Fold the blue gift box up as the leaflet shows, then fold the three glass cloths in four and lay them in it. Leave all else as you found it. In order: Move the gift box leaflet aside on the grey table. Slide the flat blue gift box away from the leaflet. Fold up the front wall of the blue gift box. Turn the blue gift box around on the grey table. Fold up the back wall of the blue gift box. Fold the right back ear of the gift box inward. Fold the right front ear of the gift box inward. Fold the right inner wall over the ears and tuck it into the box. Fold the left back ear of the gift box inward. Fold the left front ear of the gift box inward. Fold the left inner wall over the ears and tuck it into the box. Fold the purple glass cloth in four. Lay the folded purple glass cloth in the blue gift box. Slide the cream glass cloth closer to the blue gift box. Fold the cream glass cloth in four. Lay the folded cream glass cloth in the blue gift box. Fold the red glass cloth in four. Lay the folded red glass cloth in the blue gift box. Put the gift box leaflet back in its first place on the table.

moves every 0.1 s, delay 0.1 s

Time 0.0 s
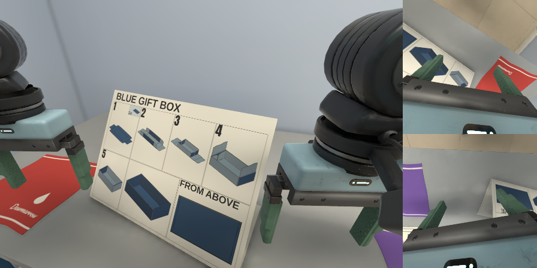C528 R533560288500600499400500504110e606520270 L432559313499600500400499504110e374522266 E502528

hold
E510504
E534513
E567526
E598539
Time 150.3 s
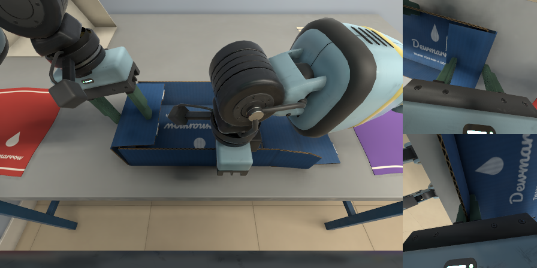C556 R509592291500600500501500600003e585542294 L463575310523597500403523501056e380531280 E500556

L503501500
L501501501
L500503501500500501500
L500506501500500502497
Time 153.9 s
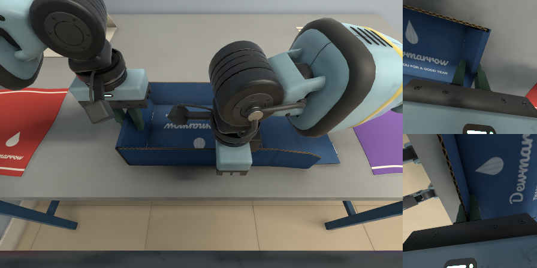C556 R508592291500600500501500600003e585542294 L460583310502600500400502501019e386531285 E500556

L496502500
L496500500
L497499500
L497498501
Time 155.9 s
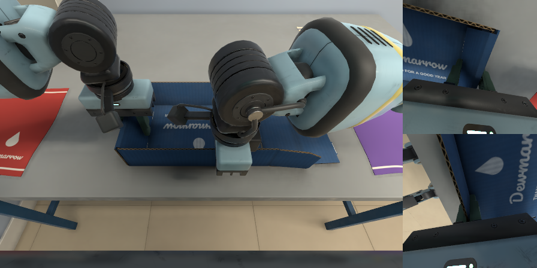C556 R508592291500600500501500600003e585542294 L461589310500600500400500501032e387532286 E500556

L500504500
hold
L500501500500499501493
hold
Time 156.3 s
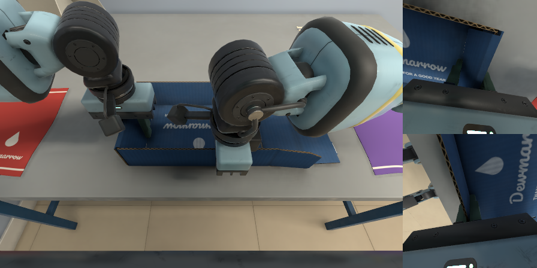C556 R508592291500600500501500600003e585542294 L461590310500600500400500501032e387533286 E500556

L499501501
hold
L499501501500500500490
L498501501
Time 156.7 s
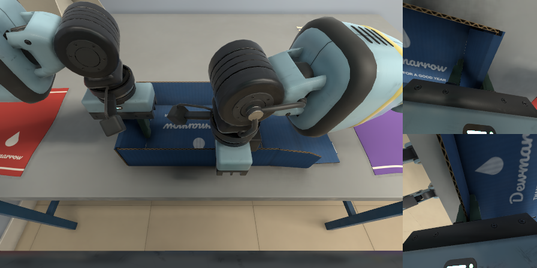C556 R508592291500600500501500600003e585542294 L461590310500600500400500501028e387533286 E500556

L497501501500500501490
L495501501500500502490
L494501501500500502490
L495501501500500502490
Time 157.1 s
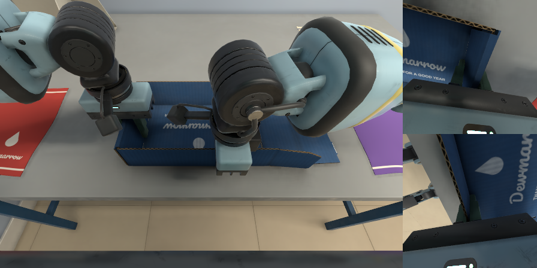C556 R508592291500600500501500600003e585542294 L460590310502600500400502501021e386533285 E500556

L496502501500500502490
L497502501500500502491
L497502501500500502491
L497502501500500502492
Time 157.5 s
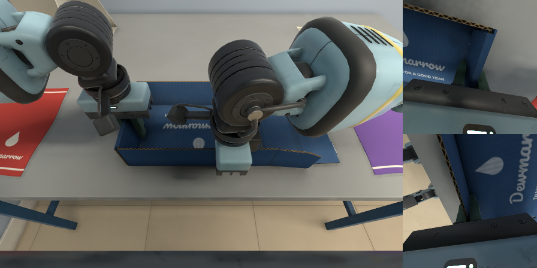C556 R508592291500600500501500600003e585542294 L460590310502600500400502501016e386533285 E500556

L498502501500500502492
L498502501500499502493
L499502501500499502493
L500502500500500502495
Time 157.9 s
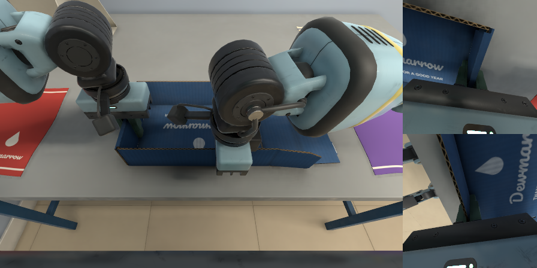C556 R508592291500600500501500600003e585542294 L459590310501600500400501501010e385533285 E500556

L500502500500500501495
L501502500500500500495
hold
hold
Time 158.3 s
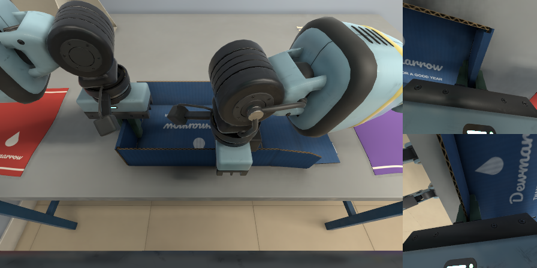C556 R508592291500600500501500600003e585542294 L459590310499600501400499501009e386533285 E500556

hold
L501503501
L501504501
L501505501
L501506501
L501507501
L501509501
L501510501
hold
L501510501
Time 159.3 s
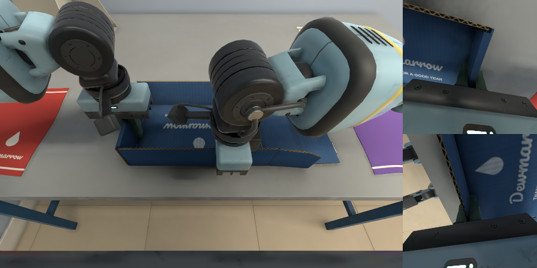C556 R508592291500600501501499600003e585542294 L459590310500600501400500501009e386533285 E500556

hold
hold
hold
hold
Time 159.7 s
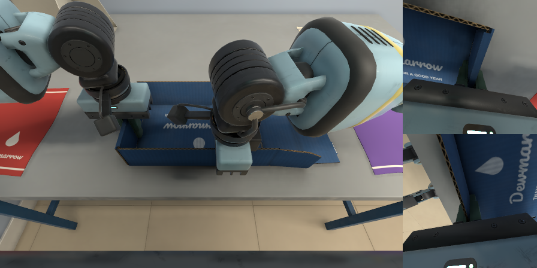C556 R508592291500600501501499600003e585542294 L459590310500600501400500501009e386533285 E500556

hold
hold
L500510501500500500506
L499510501
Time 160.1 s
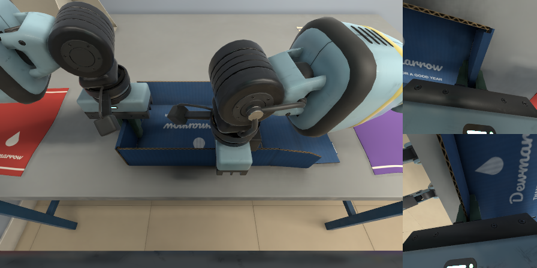C556 R508592291500600501501499600003e585542294 L459590310500600501400500501009e386533285 E500556

L498509500
L497507500499499500500
L497507500
L497508500
L497509500
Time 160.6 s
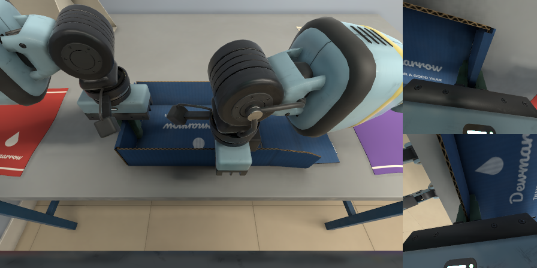C556 R508592291500600501501499600003e585542294 L459591310500600501400500501009e385534285 E500556

L496509500
L496509500
L496510500
hold
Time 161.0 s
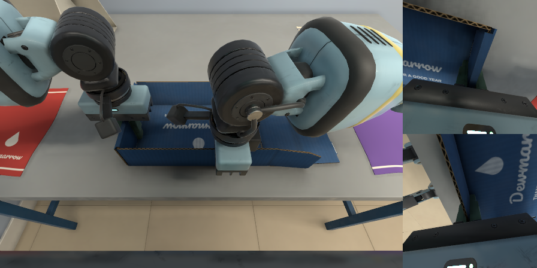C556 R508592291500600501501499600003e585542294 L458592310500600501400500501009e385534285 E500556

hold
hold
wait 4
R500501500 L498502500499500500490
R500500499499500500520 L499498500499500500511
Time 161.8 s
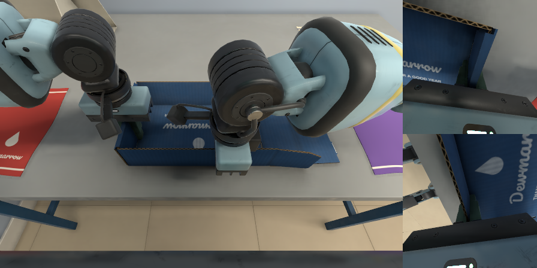C556 R508592291500600501501499600003e585542294 L459592310500600501400500501009e385534285 E500556

R500499498 L500497500
R501499498499500500540 L501496500500500500525
R501498498
R500498498 L501498501
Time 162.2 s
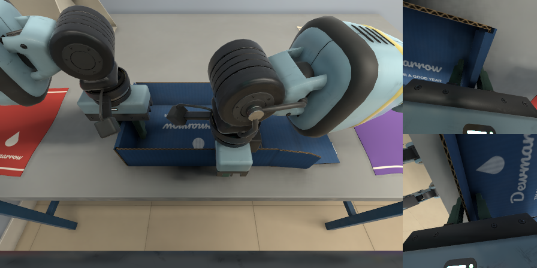C556 R508591290500600500501500600034e585542294 L459591310499600500400499501034e386534285 E500556

hold
hold
hold
R500495500500500500503 L500491499
